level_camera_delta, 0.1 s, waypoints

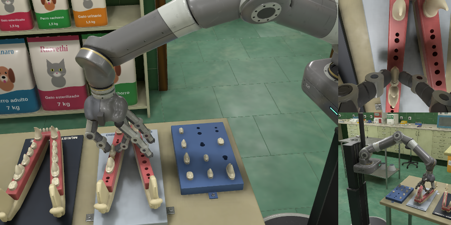R -173 704 816, 2 100 0, 100 -2 -6, 9, tips 0 -17 176, 30 105 171, 0 16 178, -30 106 171. Base. Camera 1754, -1 59 81, 100 2 0

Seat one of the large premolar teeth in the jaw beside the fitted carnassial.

R501509501500500500491t500504499i500500500m500494498r500500500 B500500500
